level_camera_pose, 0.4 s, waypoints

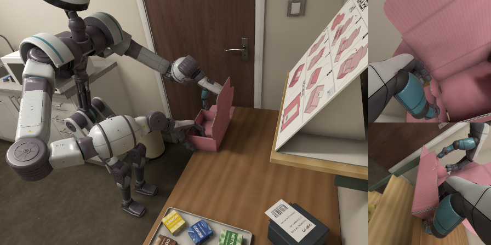R -58 714 822, 40 88 -24, 66 -10 74, 40, tips 22 30 152, 29 93 154, 5 88 154. L 58 648 1014, 1 100 -1, -96 1 29, 67, tips 21 -14 153, 29 -101 154, 6 -102 154. Base. Camera 1576, -9 58 81, 99 16 0
R486678455540588476566490574040t500500500i500500500m500500500 L515662503501600499404501529067t500500500i500500500m500500500 B500500500

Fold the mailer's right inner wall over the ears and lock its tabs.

R486679455540588476567490574035t500501500i500497500m500498500 L515663503501600500404502529068t501500500i500499500
